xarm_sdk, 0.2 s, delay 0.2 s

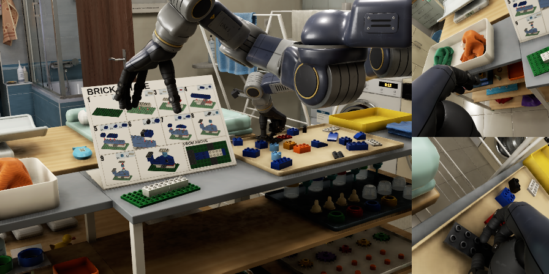R 577 -469 13, 0 2 -100, -7 -100 -2, 7, tips 17 30 107, 18 62 108, 7 44 65, -10 41 57, -21 40 52. L 401 332 292, 0 0 -100, -100 0 0, 96, tips 15 12 123, 21 -106 124, 4 -106 125, -13 -107 122, -28 -104 102. Base. Camera -284 1100 487, 57 -78 -25, -81 -58 -3
right.set_servo_cartesian([577.0, -468.6, 12.6, -178.7, 0.3, -3.9])
right.set_gripper_position(65)
right.move_thumb(17.0, 30.5, 106.8)
right.move_index(17.8, 61.9, 108.0)
right.move_middle(6.5, 43.7, 64.8)
right.move_ring(-9.7, 40.5, 57.5)
right.move_little(-21.2, 39.9, 52.3)
left.set_servo_cartesian([400.8, 332.2, 292.0, 179.8, 0.2, -90.0])
left.set_gripper_position(850)
left.move_thumb(15.1, 12.0, 123.1)
left.move_index(21.1, -105.7, 124.2)
left.move_middle(4.0, -106.2, 125.3)
left.move_ring(-12.5, -106.9, 121.5)
left.move_little(-28.1, -104.4, 102.2)
base.move(0.0, 0.0, 0.0)

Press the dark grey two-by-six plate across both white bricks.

right.set_servo_cartesian([561.4, -443.6, 51.7, -178.6, 0.3, 3.1])
right.set_gripper_position(0)
right.move_thumb(18.0, 33.5, 104.8)
right.move_index(18.8, 58.0, 106.0)
right.move_middle(6.5, 45.0, 64.3)
right.move_ring(-10.7, 42.7, 56.2)
right.move_little(-21.2, 40.8, 51.8)
left.set_servo_cartesian([400.1, 332.4, 292.3, 179.9, 0.1, -90.0])
base.move(0.0, -0.1, 0.0)
